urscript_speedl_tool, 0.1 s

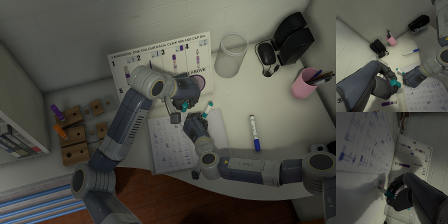R 134 1086 422, 45 58 68, -84 0 55, 13, tips 14 33 124, 23 61 124, 6 61 125, -10 43 56, -22 42 51. L 62 893 400, -2 100 -1, -89 -2 -45, 10, tips 15 -32 124, 24 -57 126, 6 -57 125, -10 -43 56, -22 -42 51. Base. Camera 1132, 1 92 39, 100 -1 0

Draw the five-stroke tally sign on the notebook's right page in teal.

speedl(in_tool([-0.008, -0.007, -0.034, 0.00, 0.00, 0.00]), a=5) # right
rq_move(255) # right
set_thumb([0.000, 0.000, 0.000]) # right
set_index([0.000, 0.000, 0.000]) # right
set_middle([0.000, 0.000, 0.000]) # right
set_ring([0.000, 0.000, 0.000]) # right
set_little([0.000, 0.000, 0.000]) # right
speedl(in_tool([0.000, 0.000, 0.000, 0.00, 0.00, 0.00]), a=5) # left
rq_move(255) # left
set_thumb([0.000, 0.000, 0.000]) # left
set_index([0.000, 0.000, 0.000]) # left
set_middle([0.000, 0.000, 0.000]) # left
set_ring([0.000, 0.000, 0.000]) # left
set_little([0.000, 0.000, 0.000]) # left
set_base([0.000, 0.000, 0.00])
